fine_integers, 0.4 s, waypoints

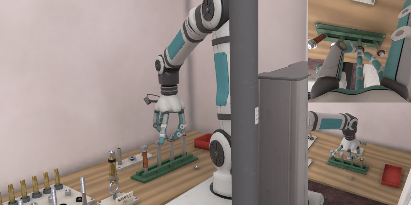R 429 -190 936, 0 0 -100, -75 -66 0, 26, tips 0 -21 146, 113 -37 129, 12 17 147, -12 17 147, -113 -36 129. Camera -417 850 1337, 65 -73 -20, -76 -65 -5
42899,-18972,93615,28586,-12991,26,2587,0,-2088,14629,11281,-3656,12924,1244,1695,14686,-1240,1682,14653,-11257,-3635,12948

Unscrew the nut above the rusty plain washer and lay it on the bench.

42945,-19037,93619,20595,-23722,72,1708,0,-1688,14629,11248,-3655,12998,940,1236,14689,-940,1282,14653,-11285,-3642,12963
